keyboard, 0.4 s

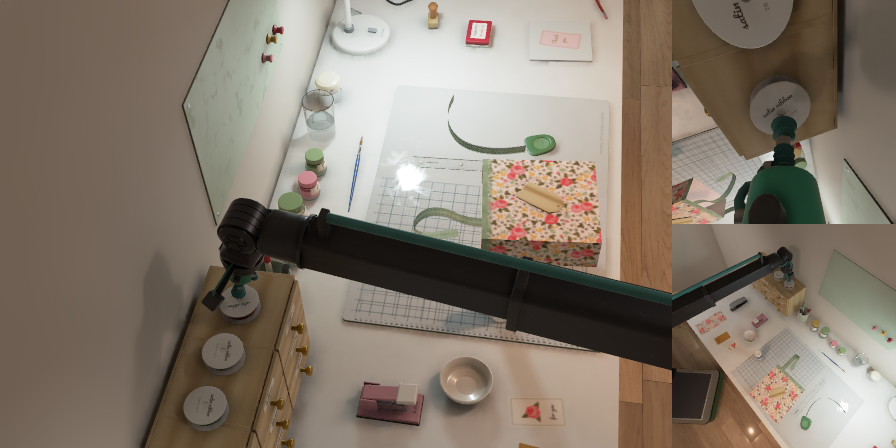R -266 1239 908, -21 97 8, -96 -22 19, 40. Camera 1502, -6 76 64, 100 8 0

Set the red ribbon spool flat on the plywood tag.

> a2 f20 k4 l11
